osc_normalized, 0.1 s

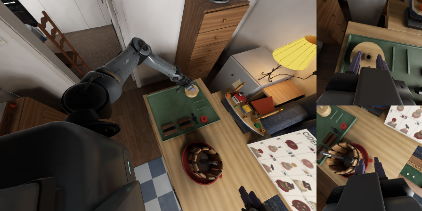R 500 -195 247, 43 44 -79, 72 -69 0, 30. L 629 480 81, 67 1 -74, 1 -100 0, 46. Base. Camera 180 59 824, 14 42 -90, 95 -32 0

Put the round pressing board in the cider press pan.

[0.000, 0.000, 0.000, 0.000, 0.000, 0.000, 0.36, 0.016, -0.002, -0.044, -0.013, 0.005, 0.013, 0.87, 0.000, 0.000, 0.000]
